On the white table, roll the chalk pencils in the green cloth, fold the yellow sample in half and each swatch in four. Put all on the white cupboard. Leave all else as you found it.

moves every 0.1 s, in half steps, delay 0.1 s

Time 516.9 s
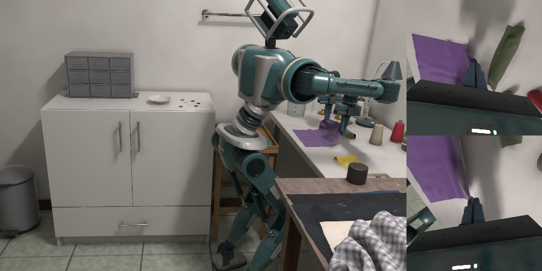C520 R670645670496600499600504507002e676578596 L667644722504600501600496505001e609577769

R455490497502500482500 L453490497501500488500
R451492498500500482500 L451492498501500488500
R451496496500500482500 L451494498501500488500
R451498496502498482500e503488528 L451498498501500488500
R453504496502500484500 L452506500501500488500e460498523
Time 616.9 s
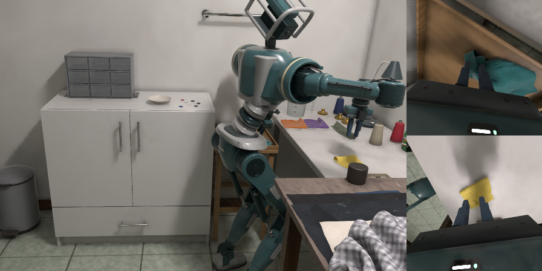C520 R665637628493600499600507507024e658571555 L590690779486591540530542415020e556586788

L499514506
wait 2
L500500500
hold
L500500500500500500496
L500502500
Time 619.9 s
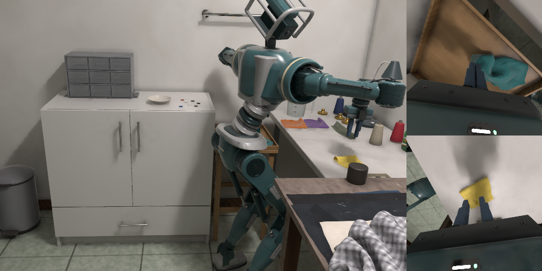C520 R665637628493600499600507507024e658571555 L586677783491596525551526418002e536579786

L480454517493476493500
L480454517493476493500
L480454515493474493500
L482452514493474493500
L485452512493474493500
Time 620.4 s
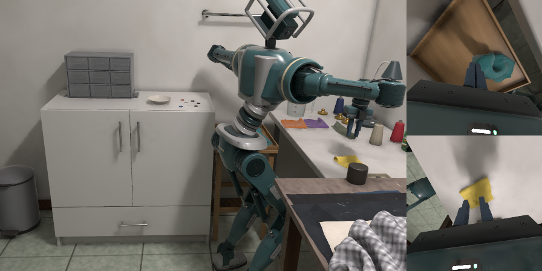C520 R665637628493600499600507507024e658571555 L581664787493598516571516431002e520575780

L491452509493474491500
L493450505493476493500
L496446500493474495500
L502440500496472497500
L502434498496472498500
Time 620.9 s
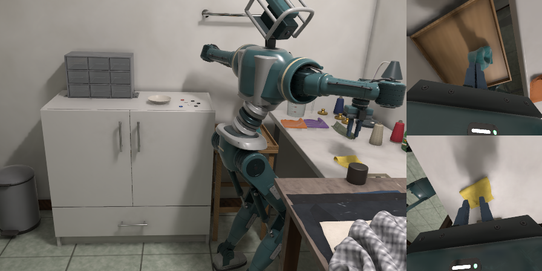C520 R665637628493600499600507507024e658571555 L578650788497600508586507450002e510574773

L502430496496474498500e489508489
L503428494498474498500e491512493
L505428493498472496500
L505430493496472497500
L503436494496472498500
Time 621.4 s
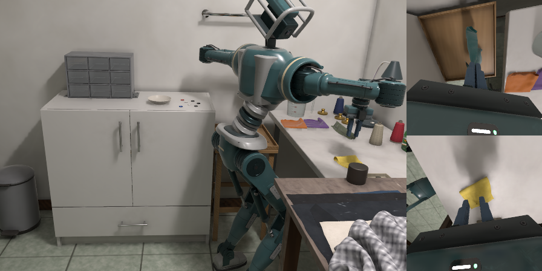C520 R665637628493600499600507507024e658571555 L579630787498600505597503474002e507575771

L503444494496474498500
L503452494496474498500
L503466496496472497500
L502480498496474497500
L500490498498484498500
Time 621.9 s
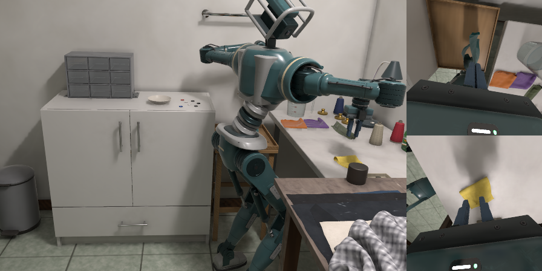C520 R665637628493600499600507507024e658571555 L580617785500600501600500500002e508575772

hold
hold
hold
hold
hold
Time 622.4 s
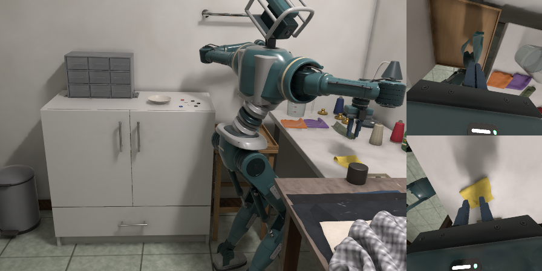C520 R665637628493600499600507507024e658571555 L580616785501600500600499504002e507575772

hold
hold
hold
hold
hold
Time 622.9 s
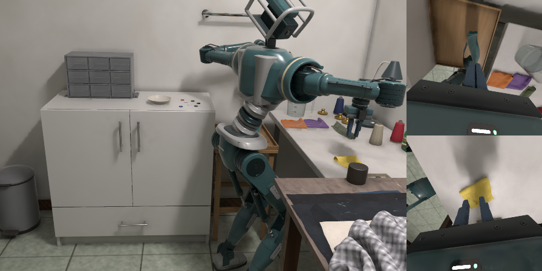C520 R665637628493600499600507507024e658571555 L580616785501600500600499504002e507575772

hold
hold
hold
hold
hold
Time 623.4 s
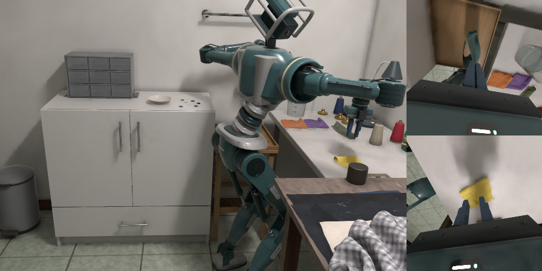C520 R665637628493600499600507507024e658571555 L580616785501600500600499504002e507575772

hold
hold
hold
hold
hold
